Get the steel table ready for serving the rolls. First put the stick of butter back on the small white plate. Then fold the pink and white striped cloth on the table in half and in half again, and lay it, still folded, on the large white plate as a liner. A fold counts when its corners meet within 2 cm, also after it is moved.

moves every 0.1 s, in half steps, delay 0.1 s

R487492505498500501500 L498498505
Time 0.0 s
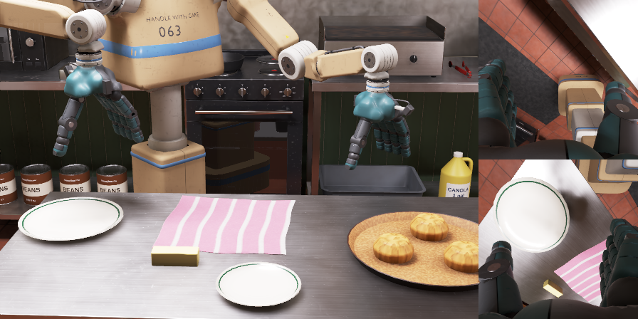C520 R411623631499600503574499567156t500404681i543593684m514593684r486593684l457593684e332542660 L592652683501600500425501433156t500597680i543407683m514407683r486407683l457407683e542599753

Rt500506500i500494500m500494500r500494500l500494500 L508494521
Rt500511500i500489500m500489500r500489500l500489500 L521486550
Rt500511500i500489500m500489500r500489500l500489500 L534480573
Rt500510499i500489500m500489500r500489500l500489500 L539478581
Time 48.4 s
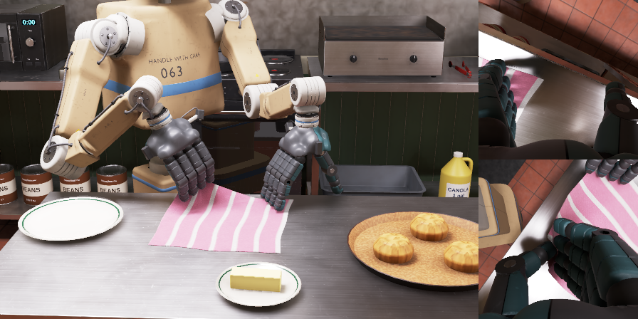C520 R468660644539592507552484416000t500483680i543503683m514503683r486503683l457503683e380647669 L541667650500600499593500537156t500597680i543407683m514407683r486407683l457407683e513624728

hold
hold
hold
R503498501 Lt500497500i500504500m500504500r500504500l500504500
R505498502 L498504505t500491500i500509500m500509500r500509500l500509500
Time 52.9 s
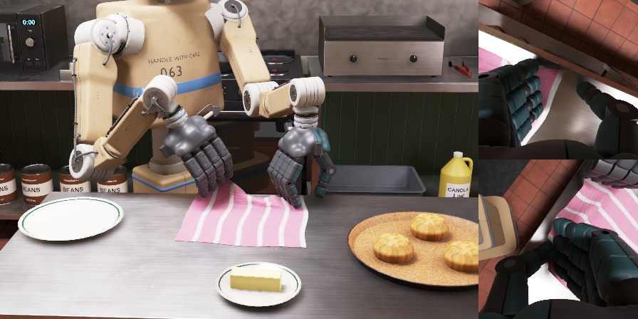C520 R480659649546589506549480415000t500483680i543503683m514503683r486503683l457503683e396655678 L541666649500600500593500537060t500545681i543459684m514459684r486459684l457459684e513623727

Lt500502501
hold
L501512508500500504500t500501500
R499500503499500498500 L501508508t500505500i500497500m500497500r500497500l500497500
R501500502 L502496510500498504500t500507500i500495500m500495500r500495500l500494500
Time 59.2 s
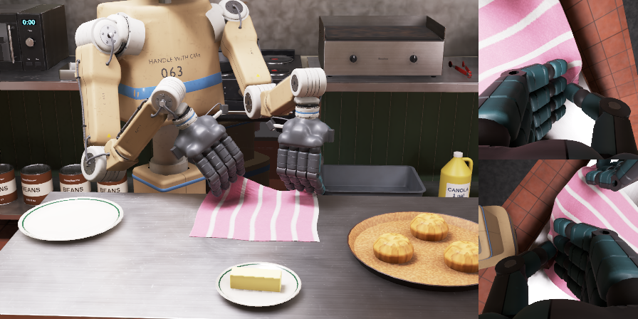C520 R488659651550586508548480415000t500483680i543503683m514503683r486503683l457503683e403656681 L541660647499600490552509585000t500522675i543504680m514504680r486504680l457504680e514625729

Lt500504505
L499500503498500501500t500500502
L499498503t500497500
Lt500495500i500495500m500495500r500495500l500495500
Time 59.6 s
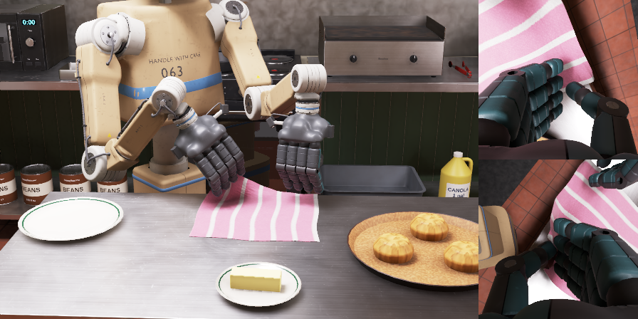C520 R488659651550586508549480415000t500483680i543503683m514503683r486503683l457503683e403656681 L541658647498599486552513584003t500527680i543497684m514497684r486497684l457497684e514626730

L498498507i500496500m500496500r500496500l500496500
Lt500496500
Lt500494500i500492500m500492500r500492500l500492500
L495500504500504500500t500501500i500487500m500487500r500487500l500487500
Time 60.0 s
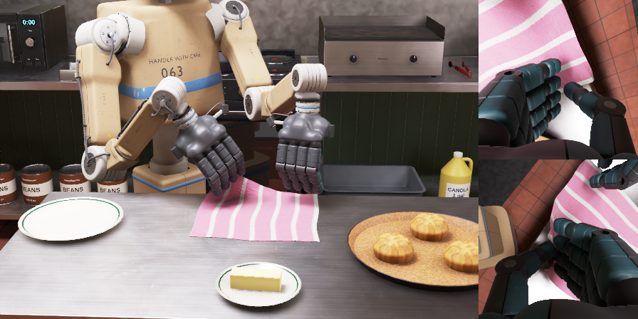C520 R488659651550586508549480415000t500483680i543503683m514503683r486503683l457503683e403656681 L541658647498599486552513584003t500523680i543493684m514493684r486493684l457493684e514626730

L493500505498510501500t500507500i500488499m500488499r500488499l500488499
L491498505498516501500t500514500i500487499m500487499r500487499l500487499
L491500505498520501500t500518500i500485500m500485500r500485500l500485500
L491500504498520501500t500516500i500483500m500483500r500483500l500483500
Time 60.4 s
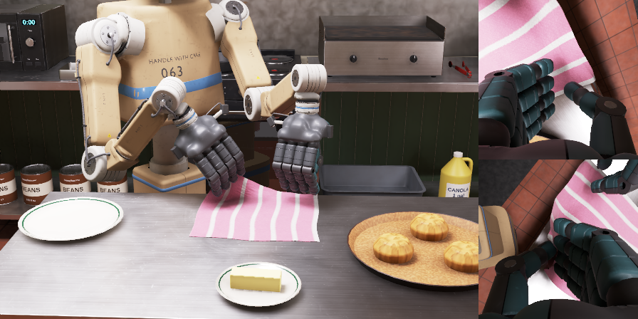C520 R488659651550586508549480415000t500483680i543503683m514503683r486503683l457503683e403656681 L540658647496599486557514581018t500525680i543481683m514481683r486481683l457481683e514627730

L489500504498520501500i500485501m500485501r500485501l500485501
L489500504499520503500
L489500504499520503500
L491500505498520501500i500498500m500498500r500498500l500498500
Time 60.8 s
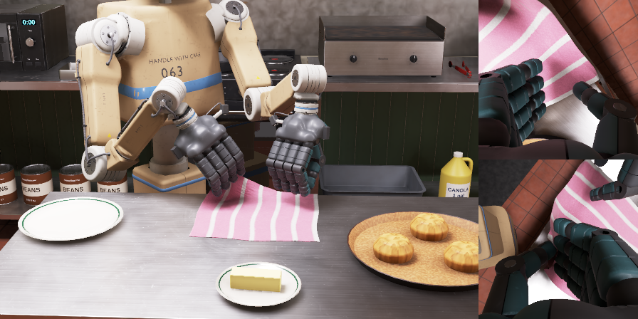C520 R488659651550586508549480415000t500483680i543503683m514503683r486503683l457503683e403656681 L538659647493599485569515571050t500540680i543464684m514464684r486464684l457464684e514627730

L491500505498520501500
L489504504499520503500
L491506504501520502500
L493514505503514503500
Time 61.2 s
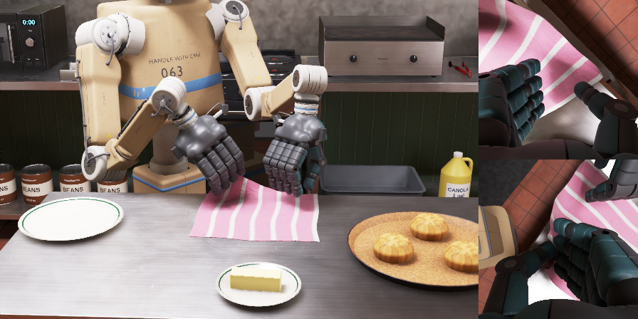C520 R488659651550586508549480415000t500483680i543503683m514503683r486503683l457503683e403656681 L536659647490598486579517559053t500541680i543462684m514462684r486462684l457462684e514627730

L496522506504506505500
L498522505503502503500
L498518505503500503500
L498510505
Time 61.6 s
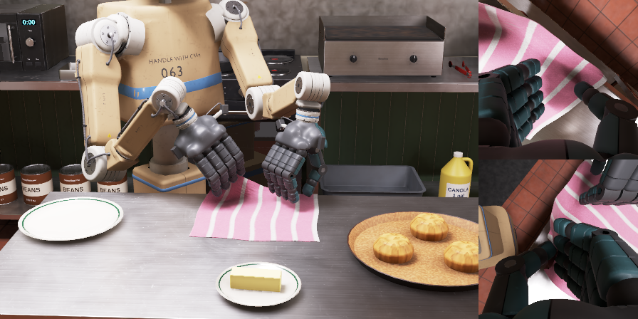C520 R488659651550586508549480415000t500483680i543503683m514503683r486503683l457503683e403656681 L535664647486598489582517554053t500541680i543462684m514462684r486462684l457462684e515626730

hold
hold
R499500492501500502500 L494504496496502500500
R497498482500500504500 L492504486494504500500t500502501
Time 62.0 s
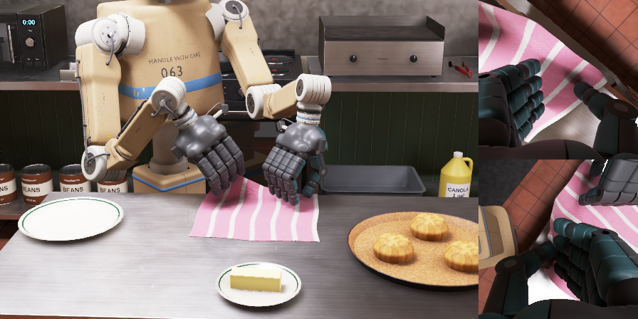C520 R488659651550586508549480415000t500483680i543503683m514503683r486503683l457503683e403656681 L535664647486599491582517555053t500540680i543462684m514462684r486462684l457462684e515625730

R498498477 L490504480494506500500
R498500477499498503500 L490504480493506498500
R499500479500498504500 L490504480491506499500t500502501
R499498479 L490504480489506500500
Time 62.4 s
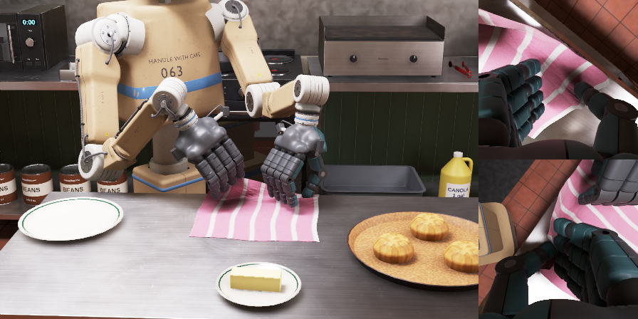C520 R487659646547588508550481415000t500483680i543503683m514503683r486503683l457503683e402653676 L534664643487598487584518551053t500541680i543462684m514462684r486462684l457462684e515624728

R499498479498500505500 L491504482490506502500
R497500480 L492502484492506501500
L495490493495504498500
R497498499 L498478507499502496500
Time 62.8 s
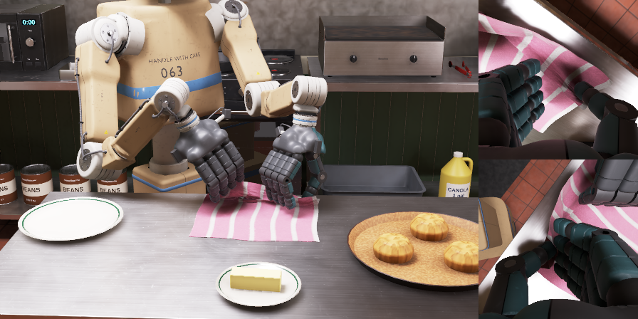C520 R487659641545589508551482416000t500483680i543503683m514503683r486503683l457503683e402651672 L533664637487598482586520547054t500541680i543462684m514462684r486462684l457462684e514622727

L507474525500504496500
L519482540501508497500t500499500
L526492546501510497500
L526496546501510497500
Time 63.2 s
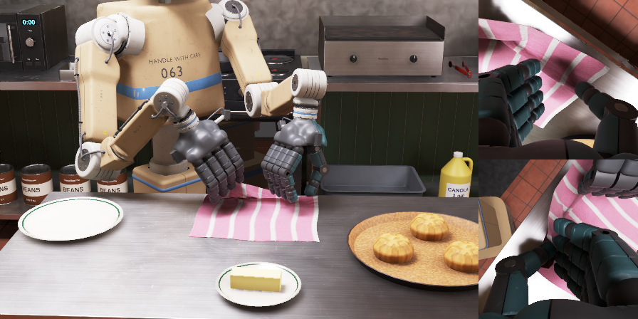C520 R487659640545589508551482416000t500483680i543503683m514503683r486503683l457503683e401651671 L536660641490598483588517544055t500542681i543462684m514462684r486462684l457462684e515624728

L522498541502508499500
L517498534502508499500
L510500522
hold
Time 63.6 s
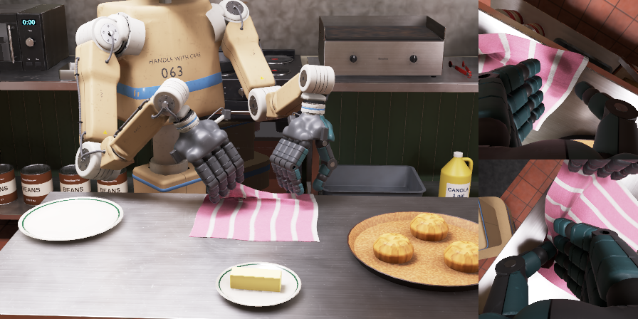C520 R487659640545589508551482416000t500483680i543503683m514503683r486503683l457503683e401651671 L541659649490598484591516539054t500542681i543462684m514462684r486462684l457462684e517628732

hold
hold
hold
L498498505
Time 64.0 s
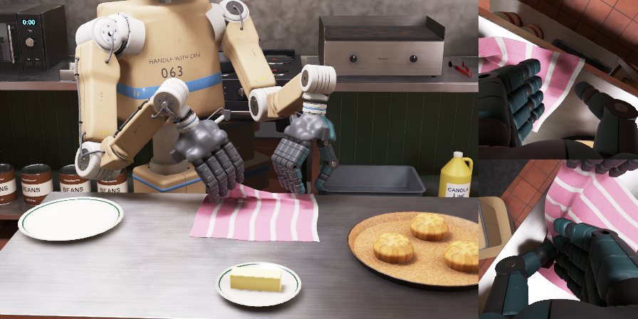C520 R487659640545589508551482416000t500483680i543503683m514503683r486503683l457503683e401651671 L542660650490598485591516538054t500542681i543462684m514462684r486462684l457462684e518628733

L501498504499506498500t500499500i500501500m500501500r500501500l500501500
L508502499502514495500t500493498i500503499m500503499r500503499l500503499
L514504497503522492500t500497500i500503500m500503500r500503500l500503500
L516504496505526490500t500494499
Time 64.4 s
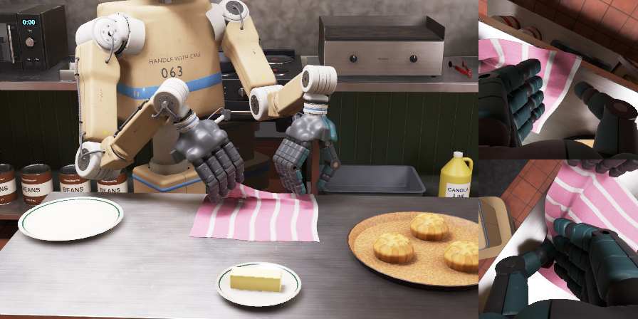C520 R487659640545589508551482416000t500483680i543503683m514503683r486503683l457503683e401651671 L543660649491599486594513532051t500540680i543463683m514463683r486463683l457463683e518627732

L516508496504528488500t500487497i500506499m500506499r500506499l500506499
L512514498505526485500t500498500i500501500m500501500r500501500l500501500
L509518501506518487500t500501500
L501522504507508491500
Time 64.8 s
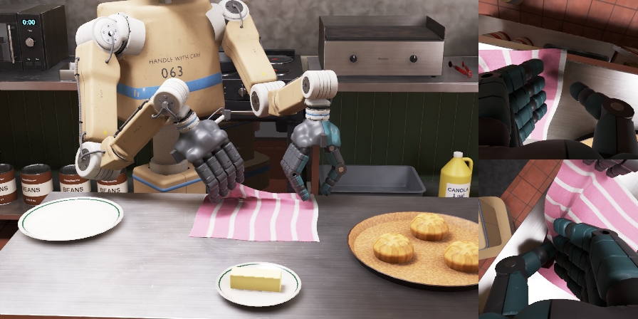C520 R487659640545589508551482416000t500483680i543503683m514503683r486503683l457503683e401651671 L547663647498600492599503513040t500533679i543467683m514467683r486467683l457467683e519623729

L498520505508502493500
L496510506
L498502505
hold
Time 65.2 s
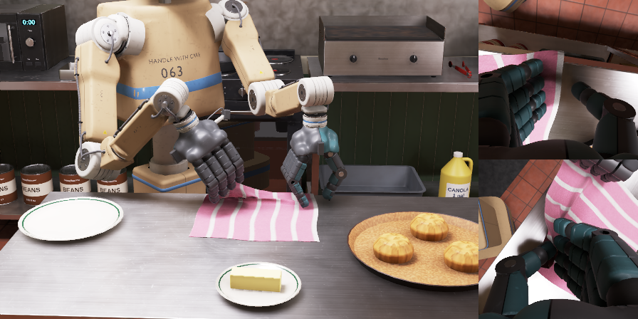C520 R487659640545589508551482416000t500483680i543503683m514503683r486503683l457503683e401651671 L547666647502600497599499511045t500536680i543466683m514466683r486466683l457466683e517622727

hold
hold
L497500497493500498500
L497498486489500498500
L495498481489500498500
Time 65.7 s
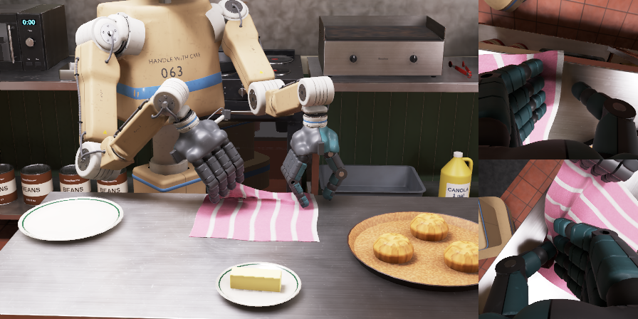C520 R487659640545589508551482416000t500483680i543503683m514503683r486503683l457503683e401651671 L547666647502600495599499511045t500537680i543466683m514466683r486466683l457466683e517622728

L495498481489500498500
L495498482489500498500
L495498482487500499500
L494498483487500499500
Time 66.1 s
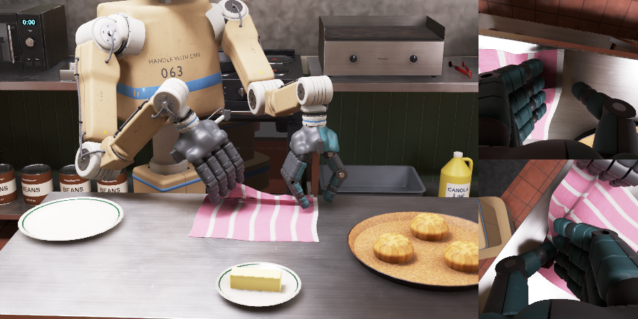C520 R487659640545589508551482416000t500483680i543503683m514503683r486503683l457503683e401651671 L547665641502599488599499511045t500537680i543466683m514466683r486466683l457466683e516621727

L494498483488500496500
L495498482488500496500
L495496482489500498500
L497486493491498499500i500500501
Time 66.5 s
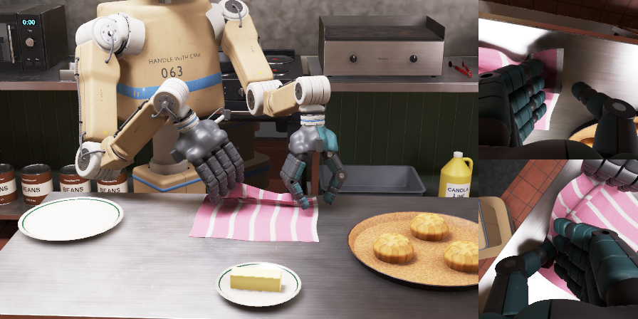C520 R487659640545589508551482416000t500483680i543503683m514503683r486503683l457503683e401651671 L546664637504598481599498511045t500537680i543466683m514466683r486466683l457466683e515622727

L497474508496498500500
L492474529503492503500
L487484544507484506500
L484498549509482507500i500501500
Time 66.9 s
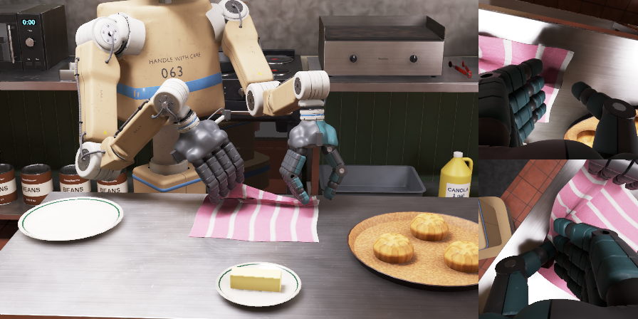C520 R487659640545589508551482416000t500483680i543503683m514503683r486503683l457503683e401651671 L545660637504598479599499515045t500537680i543465684m514465684r486465684l457465684e515623728

L484506549512480508500
L485506546512482508500
L489504538509486507500
L491502522506492504500
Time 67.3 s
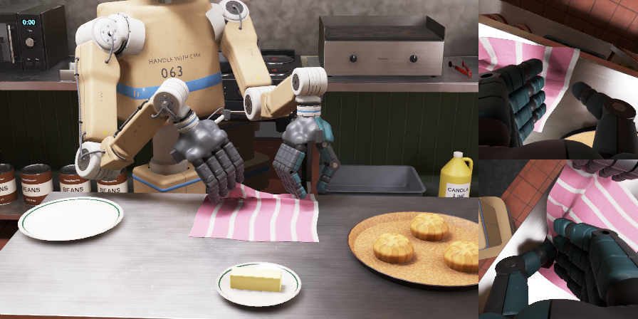C520 R487659640545589508551482416000t500483680i543503683m514503683r486503683l457503683e401651671 L542660647500599486596504529045t500537680i543465684m514465684r486465684l457465684e514627730

L495502510
hold
hold
hold
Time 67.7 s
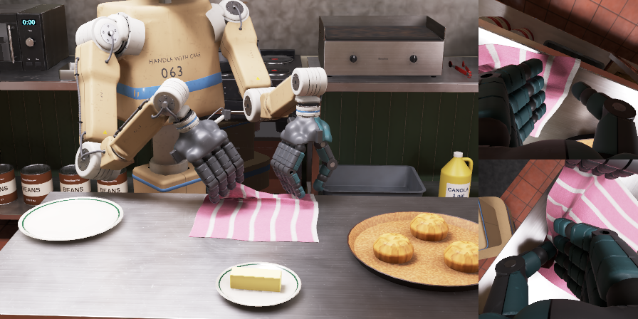C520 R487659640545589508551482416000t500483680i543503683m514503683r486503683l457503683e401651671 L542661649499599489594505533045t500537680i543465684m514465684r486465684l457465684e513628731

hold
L498498507
hold
L498498507
hold
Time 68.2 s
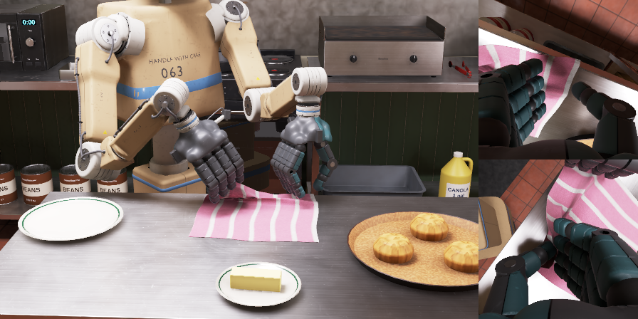C520 R487659640545589508551482416000t500483680i543503683m514503683r486503683l457503683e401651671 L542661650499599489594505533045t500537680i543465684m514465684r486465684l457465684e513628731

hold
hold
L498502507500510500500t500506501i500495500m500495500r500495500l500495500
L497504510499522498500
L498508511501528497500i500496500m500496500r500496500l500496500
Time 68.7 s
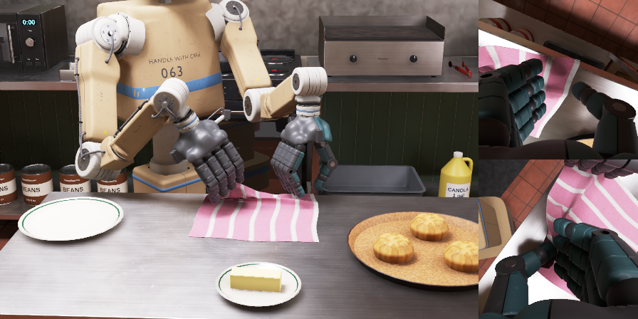C520 R487659640545589508551482416000t500483680i543503683m514503683r486503683l457503683e401651671 L542661650498599489595505530046t500537680i543465684m514465684r486465684l457465684e513628731

L497508510501528497500t500503500
L497512510503528497500
L497514510507526495500
L497518508514516497500
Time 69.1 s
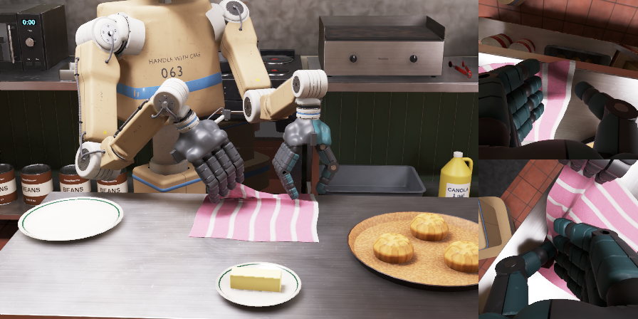C520 R487659640545589508551482416000t500483680i543503683m514503683r486503683l457503683e401651671 L542663651498600490600503510055t500542681i543461684m514461684r486461684l457461684e513629732

L498518505516506496500
L498510505510500498500
hold
hold
